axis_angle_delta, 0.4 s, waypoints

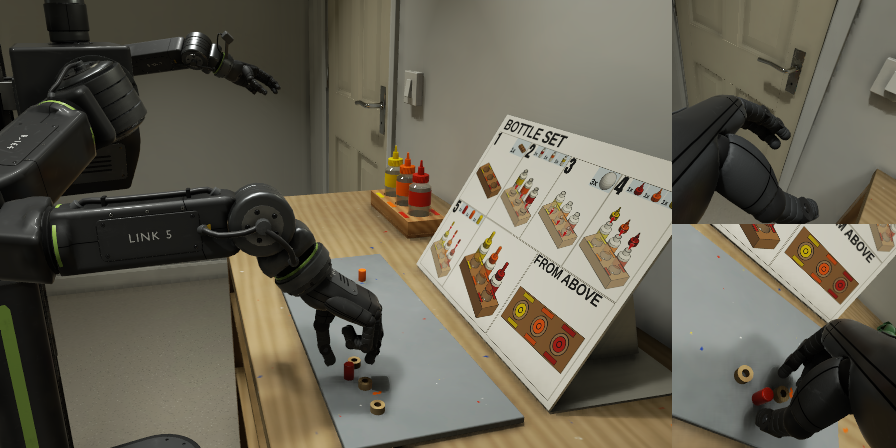R 276 -579 42, 0 0 -100, 92 -38 0, 21, tips 13 16 105, 13 62 106, 6 37 62, -8 34 55, -18 33 50. L 519 330 252, 55 -56 -61, -72 -70 0, 57, tips 12 -5 104, 20 -74 105, 5 -74 105, -8 -34 55, -18 -33 50. Base. Camera 3 -1088 406, 42 85 -33, 89 -45 0

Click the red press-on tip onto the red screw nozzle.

right position: 0.0 0.0 -1.6; rotation: -0.69 0.03 0.73 0.2; gripper: 0.9; thumb: 0.0 1.0 -0.1; index: 0.1 -1.2 -0.2; middle: 0.0 0.1 -0.1; ring: 0.0 0.0 0.0; little: 0.0 0.0 -0.1
left position: 0.0 0.0 0.0; thumb: 0.0 0.0 0.0; index: 0.0 0.0 0.0; little: 0.0 0.0 0.0
base: 0.0 0.0 0.0
